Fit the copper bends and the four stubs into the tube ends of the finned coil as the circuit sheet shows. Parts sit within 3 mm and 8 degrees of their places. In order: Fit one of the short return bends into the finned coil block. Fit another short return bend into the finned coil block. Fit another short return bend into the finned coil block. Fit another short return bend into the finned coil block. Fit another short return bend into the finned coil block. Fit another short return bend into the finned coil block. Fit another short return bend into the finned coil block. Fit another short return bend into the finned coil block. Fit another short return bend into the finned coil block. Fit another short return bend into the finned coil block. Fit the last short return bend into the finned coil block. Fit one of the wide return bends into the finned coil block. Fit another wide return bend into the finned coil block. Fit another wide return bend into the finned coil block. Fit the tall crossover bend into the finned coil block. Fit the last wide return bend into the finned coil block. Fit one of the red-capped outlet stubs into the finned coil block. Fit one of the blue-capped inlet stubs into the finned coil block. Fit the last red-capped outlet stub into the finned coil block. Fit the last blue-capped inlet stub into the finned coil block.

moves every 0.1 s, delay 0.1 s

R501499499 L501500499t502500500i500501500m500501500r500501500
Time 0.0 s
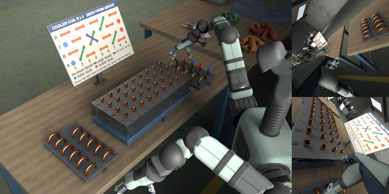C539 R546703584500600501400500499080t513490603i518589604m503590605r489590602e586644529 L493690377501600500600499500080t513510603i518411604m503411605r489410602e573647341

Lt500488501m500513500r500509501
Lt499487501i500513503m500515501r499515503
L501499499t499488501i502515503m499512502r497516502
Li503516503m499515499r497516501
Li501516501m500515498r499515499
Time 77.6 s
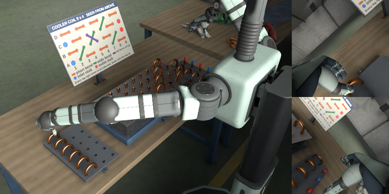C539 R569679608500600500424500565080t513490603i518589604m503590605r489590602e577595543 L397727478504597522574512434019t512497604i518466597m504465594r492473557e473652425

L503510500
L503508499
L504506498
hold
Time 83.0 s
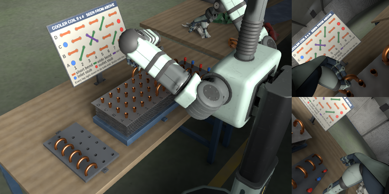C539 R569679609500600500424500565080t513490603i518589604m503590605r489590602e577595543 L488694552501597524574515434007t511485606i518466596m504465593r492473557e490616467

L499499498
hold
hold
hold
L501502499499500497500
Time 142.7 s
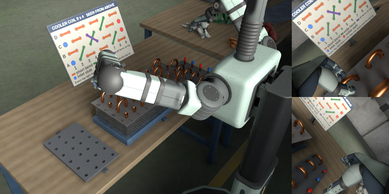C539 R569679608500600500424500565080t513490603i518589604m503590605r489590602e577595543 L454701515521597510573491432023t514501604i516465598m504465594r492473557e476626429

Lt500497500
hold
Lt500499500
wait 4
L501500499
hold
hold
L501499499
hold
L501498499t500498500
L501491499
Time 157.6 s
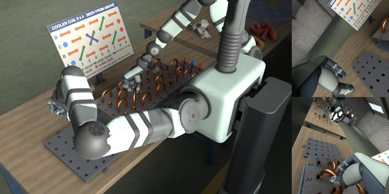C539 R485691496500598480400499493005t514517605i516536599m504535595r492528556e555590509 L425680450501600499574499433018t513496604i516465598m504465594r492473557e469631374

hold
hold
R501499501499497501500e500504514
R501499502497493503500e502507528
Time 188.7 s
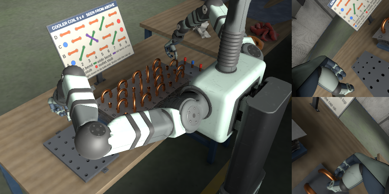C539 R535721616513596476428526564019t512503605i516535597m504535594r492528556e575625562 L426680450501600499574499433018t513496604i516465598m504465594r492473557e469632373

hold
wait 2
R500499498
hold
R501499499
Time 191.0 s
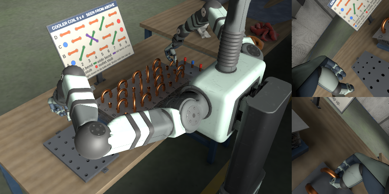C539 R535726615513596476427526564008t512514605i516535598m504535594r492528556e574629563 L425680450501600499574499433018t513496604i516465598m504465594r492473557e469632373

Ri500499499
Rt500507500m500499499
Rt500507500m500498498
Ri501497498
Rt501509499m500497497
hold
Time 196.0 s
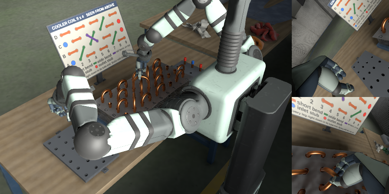C539 R492694529493595470495530595006t512516606i518535598m504535594r492528556e552594513 L425680450501600499574499433018t513496604i516465598m504465594r492473557e469631373

R502503502498500500500
R501500502498500500500
hold
hold
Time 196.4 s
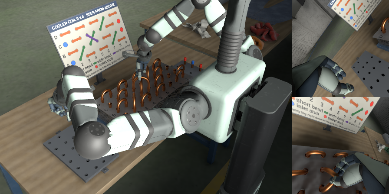C539 R492695530493594468495532595006t512516606i518535597m504535594r492528556e551595515 L425680450501600499574499433018t513496604i516465598m504465594r492473557e469631374

Rt498495499i499499500m500499500
Rt500491499
Rt503487499i499498499m500498500
Rt504488499m500499500
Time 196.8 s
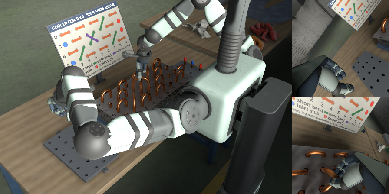C539 R492695529493594468495532595012t511510605i517535598m504535594r492528556e551595515 L425680450501600499574499433018t513496604i516465598m504465594r492473557e469631374

Rt501492499i500499500
Rt499495499i500501500m500501500
Rt498499499
Rt500501500i500501500
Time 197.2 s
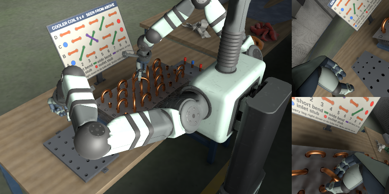C539 R492695529493594468495532595021t513500604i517534597m504534594r492528556e551595515 L425680450501600499574499433018t513496604i516465598m504465594r492473557e469631374

Rt502502500
Rt502502500
Rt502502500
Rt502502500
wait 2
R502500501t499500500
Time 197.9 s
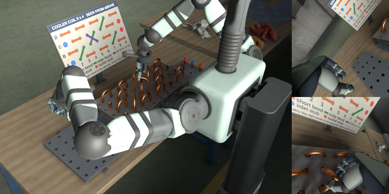C539 R492695529493594468495532595018t516504604i517535597m504535594r492528556e551595515 L425680450501600499574499433018t513496604i516465598m504465594r492473557e469631374

R503500501
hold
Rt499500500
Rt499500500
Rt498500500
R501495500
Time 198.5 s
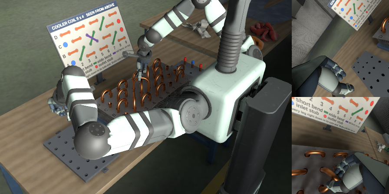C539 R493695530493594468495532595018t514504604i517535597m504535594r492528556e552595515 L425680450501600499574499433018t513496604i516465598m504465594r492473557e469631374

R501488500
R503483502
R507482507
R514486517500498501500
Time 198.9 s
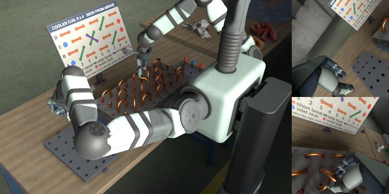C539 R493690530493594468495532595017t513504604i517535597m504535594r492528556e554593514 L425680450501600499574499433018t513496604i516465598m504465594r492473557e469631374

R521491529501495502500
R527496538502492502500
R531500543503490503500
R532503544504489504500
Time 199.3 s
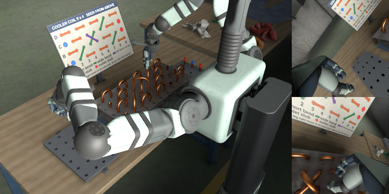C539 R502687544494595469486530595017t513504604i517535597m504535594r492528556e562589520 L425680450501600499574499433018t513496604i516465598m504465594r492473557e469631374

R532505544504488504500
R531507543504487504500
R531510543505487504500
R531512543505487504500
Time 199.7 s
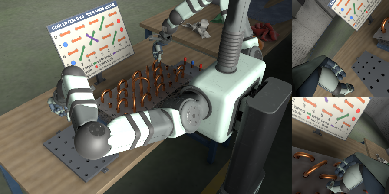C539 R514690563493596474467523592017t513504604i517535597m504535594r492528556e574589531 L425680450501600499574499433018t513496604i516465598m504465594r492473557e469631373

R531514542505486504500
R530516541504486504500
R530518541504487505500
R530520540505487505500
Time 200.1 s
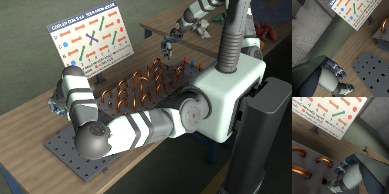C539 R526696581492597478448515584017t513504604i517535597m504535594r492528556e586594543 L425680450501600499574499433018t513496604i516465598m504465594r492473557e469632373

R529523539505487504500
R527526538504487504500
R526530536504488503500
R524533532504490503500
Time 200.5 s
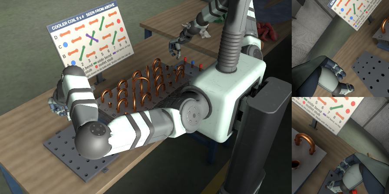C539 R538706598490598482433506574017t513504604i517535597m504535594r492528556e597605555 L425680450501600499574499433018t513496604i516465598m504465594r492473557e469632373

R520536526503492503500
R514533518502494502500
R508525509
R503514502
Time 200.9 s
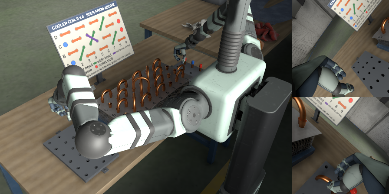C539 R545721609489598485425502566018t513504604i517535597m504535594r492528556e600620564 L426680451501600499574499433018t513496604i516465598m504465594r492473557e469632373

R501505499
hold
R500499499
hold
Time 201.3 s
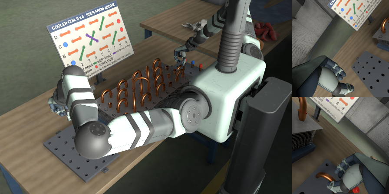C539 R545724609488598485425501566018t513504604i517535597m504535594r492528556e600623565 L426680450501600499574499433018t513496604i516465598m504465594r492473557e469632373

R500501500
R500504500
R500507499
R501510499
R502509499
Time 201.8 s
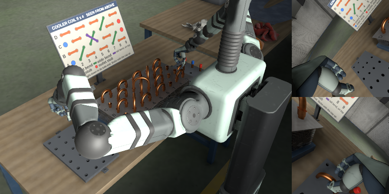C539 R545725609488598485425501566018t513504604i517535597m504535594r492528556e599625565 L425680450501600499574499433018t513496604i516465598m504465594r492473557e469632373

R503507498
R502504498
hold
hold
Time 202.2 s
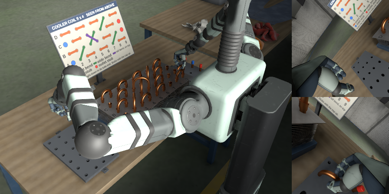C539 R545729609488598485425501566018t513504604i517535597m504535594r492528556e599627566 L426680450501600499574499433018t513496604i516465598m504465594r492473557e469632373

R501499499
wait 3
R500499498
hold
hold
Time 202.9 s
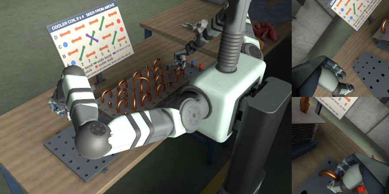C539 R545729608488598485425501566018t513504604i517535597m504535594r492528556e599627566 L426680450501600499574499433018t513496604i516465598m504465594r492473557e469632373

hold
Rt499511500
hold
Rt499510500
Rt500508500
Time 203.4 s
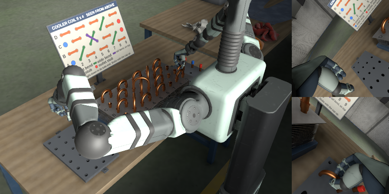C539 R545729608488598485425501566009t512513604i517535597m504535594r492528556e599627566 L426680450501600499574499433018t513496604i516465598m504465594r492473557e469632373

hold
Rm500499500
Rt500506500i500499500
Rm500497499
Ri500498500m500497498
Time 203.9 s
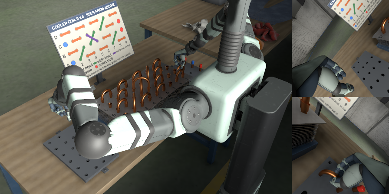C539 R545729608488598485425501566007t512515605i517535598m504536595r492528556e599627566 L426680450501600499574499433018t513496604i516465598m504465594r492473557e469632373

Rt500506500i500497499m500496497
hold
hold
R501495500
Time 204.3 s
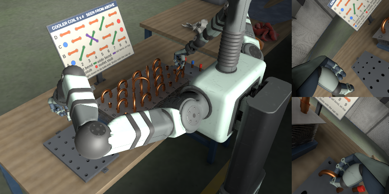C539 R545729608488598485425501566007t512515605i518534598m504535594r492528556e599627566 L426680450501600499574499433018t513496604i516465598m504465594r492473557e469631373

R501488499
R500478499501500501500
R500470498500499501500
R498460494500495501500
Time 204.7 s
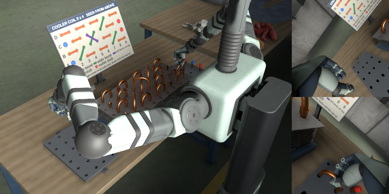C539 R545724608488598485425501566007t512514605i518534598m504534594r492528556e600623565 L425680451501600499574498433018t513496604i516465598m504465594r492473557e469631373

R497453489500491500500
R495451482500488500500
R493453475500486500500
R490458469500485500500e507473481
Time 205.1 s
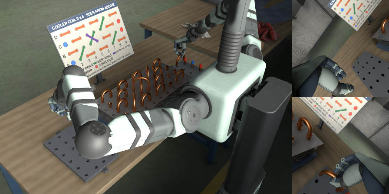C539 R544706604489598484418500557007t512514605i518534598m504534594r492528556e603611559 L426680450501600499574499433018t513496604i516465598m504465594r492473557e469632373

R489464463500484500500e505476481
R488470459500484500500
R486475456500484501500
R485480453500484501500
